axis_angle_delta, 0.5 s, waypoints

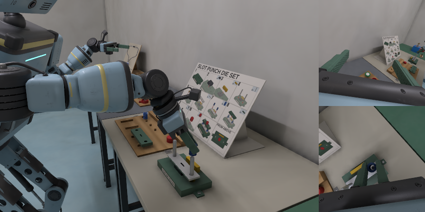R 704 -347 933, 53 -3 -84, -5 -100 0, 21. L 421 552 1109, 89 -44 -7, -44 -90 -4, 110. Camera 596 -922 1260, 3 94 -34, 100 -4 -2

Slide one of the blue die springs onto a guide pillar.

right position: -0.1 0.1 -1.6; gripper: 0.0
